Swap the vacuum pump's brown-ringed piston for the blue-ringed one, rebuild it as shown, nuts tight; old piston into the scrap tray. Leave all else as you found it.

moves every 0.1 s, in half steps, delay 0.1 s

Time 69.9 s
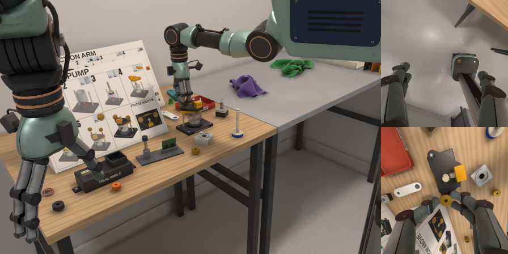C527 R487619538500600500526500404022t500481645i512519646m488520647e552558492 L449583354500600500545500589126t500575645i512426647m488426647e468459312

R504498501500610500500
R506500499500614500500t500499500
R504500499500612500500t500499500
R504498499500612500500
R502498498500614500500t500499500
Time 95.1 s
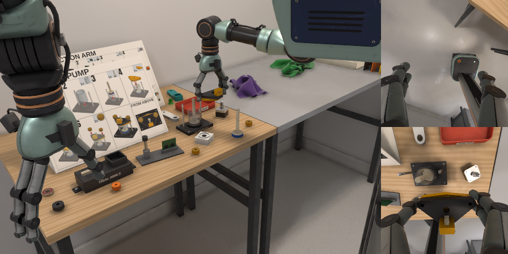C527 R516617541500600500578500562093t500445646i512555647m488555647e585562498 L449583354500600500545500589126t500575645i512426647m488426647e468459312

R537540496
R531546497
R523552495
R517562497
R510564498
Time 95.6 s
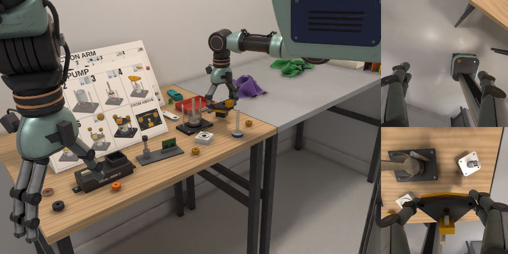C527 R523630540500600500578500562093t500445646i512555647m488555647e589564496 L449583354500600500545500589126t500575645i512426647m488426647e468459312

R506560499
R502554498
R502540498
R500526498
hold
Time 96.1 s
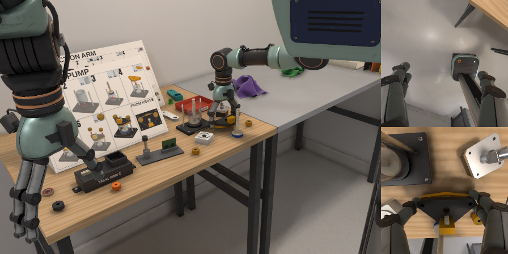C527 R524644540500600500578500562093t500445646i512555647m488555647e585566492 L449583354500600500545500589126t500575645i512426647m488426647e468459312

R502502498
hold
hold
hold
hold
hold
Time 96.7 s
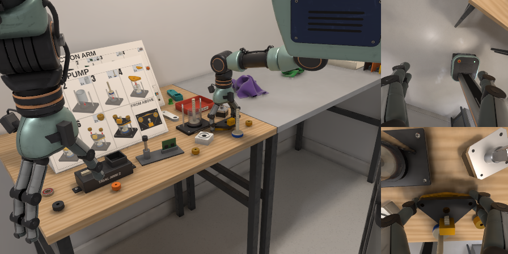C527 R524645540500600500578500562093t500445646i512555647m488555647e585566492 L449583354500600500545500589126t500575645i512426647m488426647e468459312

hold
R500500498
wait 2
R502498500500500500500
Rt500506501i500495501m500495501
Rt500501500i500500501m500501500
Rt500499500i500502500m500502500
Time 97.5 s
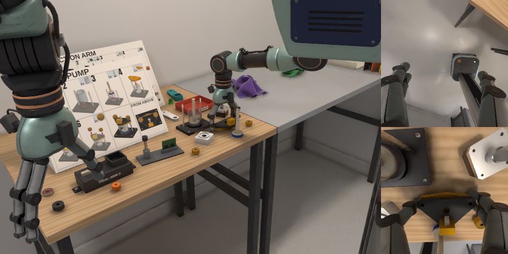C527 R524645540500600500578500562096t500443646i512557647m488557647e585566492 L449583354500600500545500589126t500575645i512426647m488426647e468459312

Rt500497500i500503500m500503500
Rt500496500i500503500m500503500
Rt500492500i500507500m500507500
hold
R500500498m500503500
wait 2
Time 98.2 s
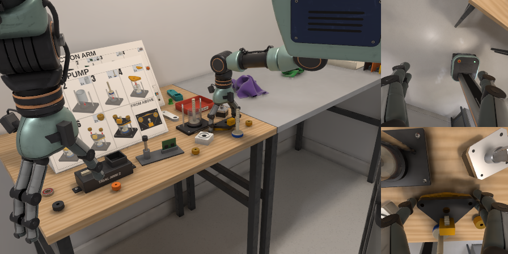C527 R524645540500600500578500562112t500435646i512564647m488564647e585566492 L449583354500600500545500589126t500575645i512426647m488426647e468459312

hold
R502498500
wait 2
R502488498
R502472498
R502460498
R502462500
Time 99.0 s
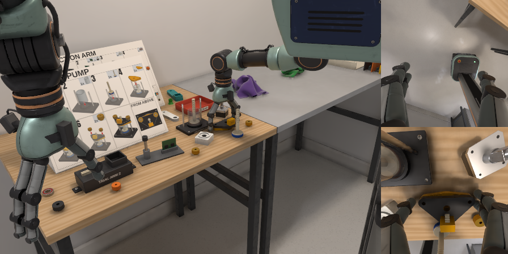C527 R524642540500600500578500562112t500435646i512564647m488564647e587565493 L449583354500600500545500589126t500575645i512426647m488426647e468459312

R502472500
hold
R502496498
hold
hold
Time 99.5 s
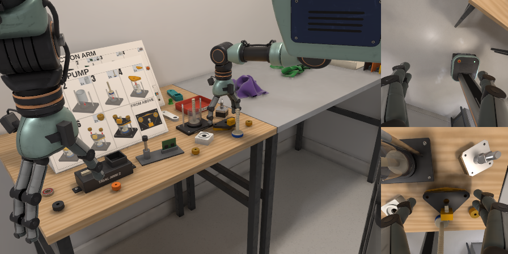C527 R524637540500600500578500562112t500435646i512564647m488564647e588565494 L449583354500600500545500589126t500575645i512426647m488426647e468459312

R498494500504500503500t500509500i500493500m500493500
R494490497507500505500t500513500i500489500m500489500
R492488497511498510500i500489500m500489500
R491486495512498512500t500507500i500489500m500489500
R487482494516498515500t500504500i500489500m500489500
R487482494516500515500t500504500i500489500m500489500
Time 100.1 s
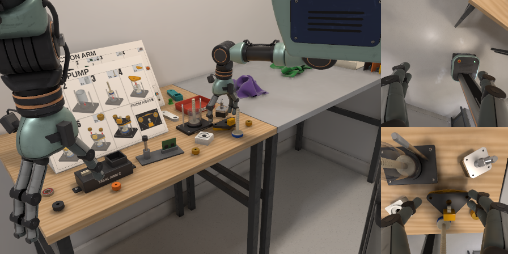C527 R522635539493599508578500563086t500447646i512551647m488550647e593566492 L449583354500600500545500589126t500575645i512426647m488426647e468459312

R487482494516498515500t500506500i500489500m500489500
R485482494518498517500t500508500i500489500m500488500
R485482494518498517500t500509500i500488500m500488500
R485482494518498517500t500508500i500488500m500488500
R485482494518498515500t500508500i500487500m500488500
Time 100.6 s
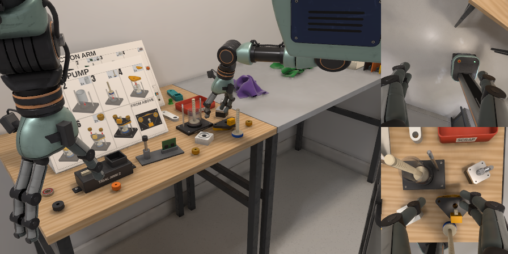C527 R517630538479595524577501564060t500457646i512534647m488533647e601566488 L449583354500600500545500589126t500575645i512426647m488426647e468459312

R485482494518500515500t500511500i500487500m500487500
R485482494518500515500t500512500i500493500m500494500
R487484494518498515500t500512500i500494500m500494500
R486482496518498515500t500513500i500496500m500496500
R485482494518498517500t500502499i500496499m500496499
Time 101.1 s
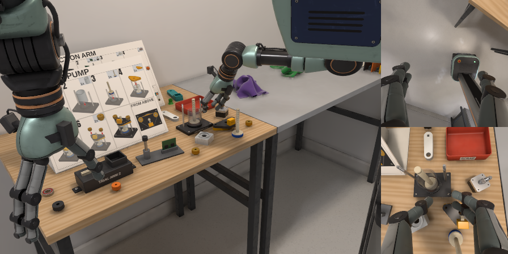C527 R512626537466586538576501565031t500473646i512521647m488521647e605568482 L449583354500600500545500589126t500575645i512426647m488426647e468459312

R485482494518498517500t500505498i500493498m500493498
R485484494518498515500t500502499i500498499m500499499
R485482496518500515500t500508499i500496499m500496499
R485484494518500515500t500511497i500495498m500494498
R487484494518498515500t500512496i500492497m500492497
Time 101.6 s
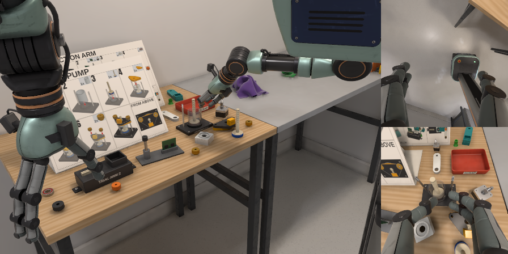C527 R508621536455574550575501566017t500481644i512515646m488515646e607570475 L449583354500600500545500589126t500575645i512426647m488426647e468459312

R486484496518498515500t500498501i500504501m500504501
R488488496514500512500t500494503
R488490498513500510500
R486494500509500507500
R483498503507500505500
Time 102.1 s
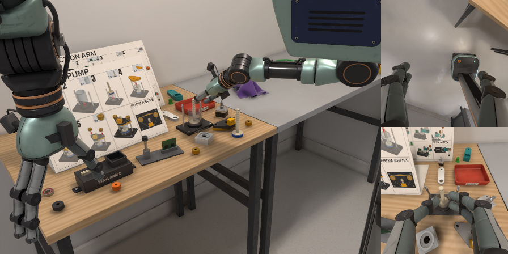C527 R503618536447561559574500567018t500482645i512517646m488517646e606572469 L449583354500600500545500589126t500575645i512426647m488426647e468459312

R483504507
R484512512
R488518514
R490518513
R492518511
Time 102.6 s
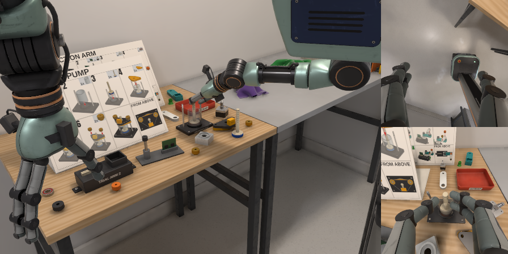C527 R499621538446559560574499567019t500481645i512518646m488518646e601573469 L449583354500600500545500589126t500575645i512426647m488426647e468459312

R493514509
hold
hold
R502498500
R502498500
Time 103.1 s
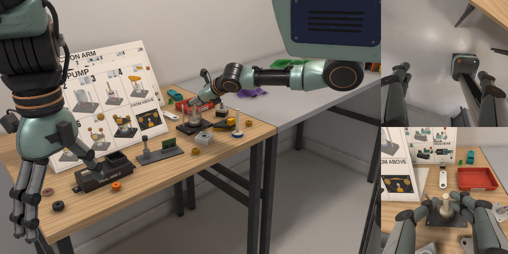C527 R497623540446559560574499567019t500481645i512518646m488518646e599573469 L449583354500600500545500589126t500575645i512426647m488426647e468459312

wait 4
R502498500
hold
hold
R502498500t500504500i500496500m500496500
hold
Rt500504500i500496500m500496500
Rt500504500i500496500m500496500
Rt500504500i500496500m500496500
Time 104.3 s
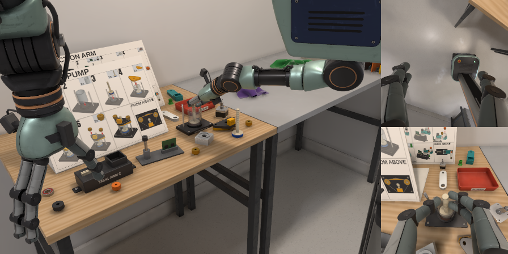C527 R497623540446559560574499567011t500486645i512514646m488514646e599573469 L449583354500600500545500589126t500575645i512426647m488426647e468459312

Rt500504500i500496500m500496500
Rt500499500i500495500m500498500
Rt500502499i500499499
Rt500505498i500497499m500497499
Rt500509497i500496498m500495498
hold
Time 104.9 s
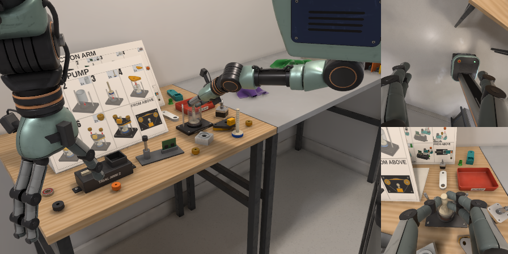C527 R497623540446559560574499567007t500487645i512511647m488512647e599573469 L449583354500600500545500589126t500575645i512426647m488426647e468459312

Ri500494498m500494498
hold
hold
R502478500
R502458500500500502500
R502446500
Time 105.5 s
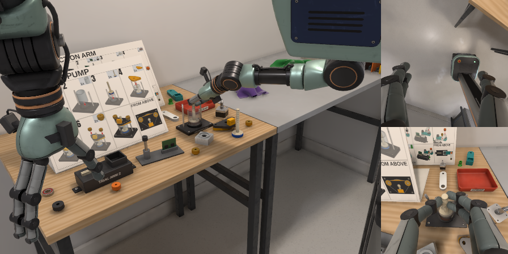C527 R497619540446559560574500567006t500488645i512511647m488511647e600573470 L449583354500600500545500589126t500575645i512426647m488426647e468459312

R502446498
R502444498
R502442500
R502434502
R502430502
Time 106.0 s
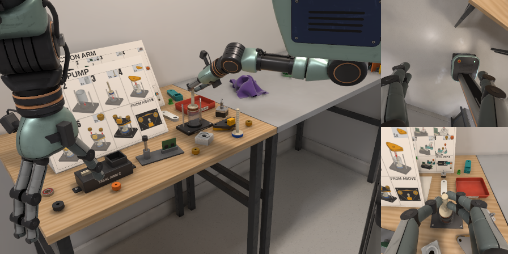C527 R497604540446559560574500567005t500488645i512511647m488511646e603571475 L449583354500600500545500589126t500575645i512426647m488426647e468459312

R502440512
R501458531500502500500
R503478559500504500500
R501492581498506500500
R501502595498508500500
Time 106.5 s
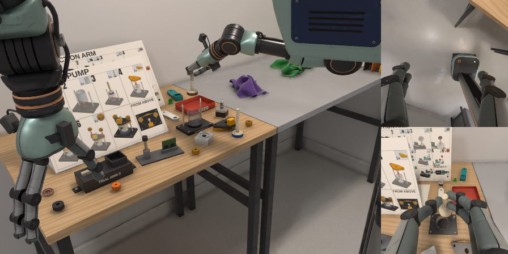C527 R498595551448559561576500565005t500488645i512511647m488511646e603566488 L449583354500600500545500589126t500575645i512426647m488426647e468459312

R501506597500508500500
R504510592500508500500
R503514582500508500500
R503518569500506500500
R503522559500506500500
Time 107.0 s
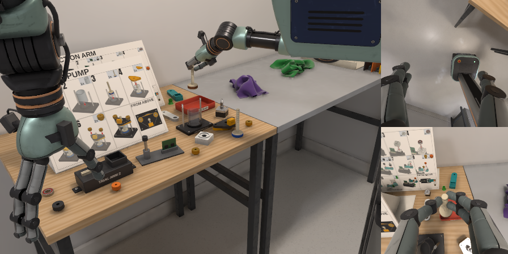C527 R498599574452560564580501560005t500488645i512511647m488511646e595562498 L449583354500600500545500589126t500575645i512426647m488426647e468459312

R502528551
R500534540500504500500
R501538531500504498500
R501540522500504498500
R502538512500504500500
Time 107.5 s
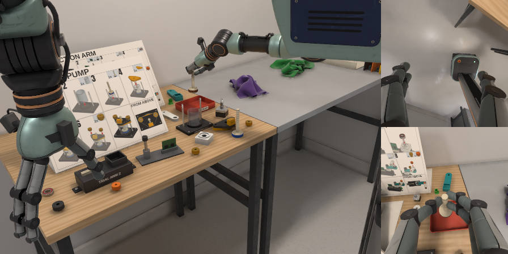C527 R498609585455561565582500557005t500488645i512511647m488511646e587562499 L449583354500600500545500589126t500575645i512426647m488426647e468459312

R501532504500504500500
R504520501
R502506500
hold
hold
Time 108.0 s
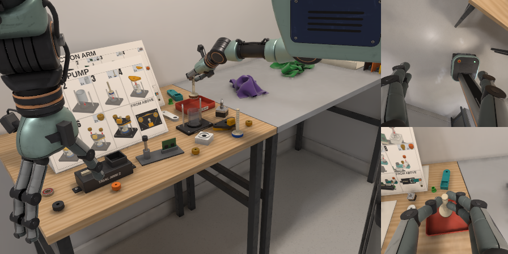C527 R498614586456561566583500555005t500488645i512511647m488511646e584563498 L449583354500600500545500589126t500575645i512426647m488426647e468459312

hold
hold
hold
R503498496
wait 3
R506518499498500500500
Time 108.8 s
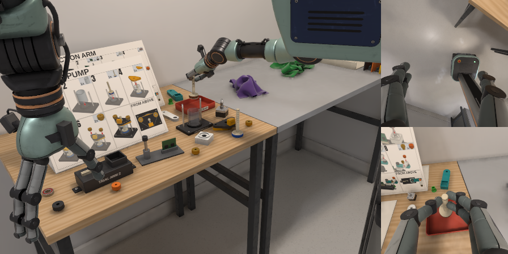C527 R498614586456561566583500555005t500488645i512511647m488511646e584563497 L449583354500600500545500589126t500575645i512426647m488426647e468459312

R512538498496500497500
R510546498
R504540499
R502530498
R502518498
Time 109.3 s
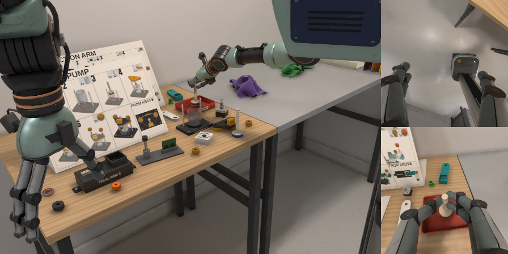C527 R499624585457562565583500555005t500488645i512511647m488511646e581564496 L449583354500600500545500589126t500575645i512426647m488426647e468459312

R502508500
hold
R502498498
hold
Rt500505498i500496498m500496498
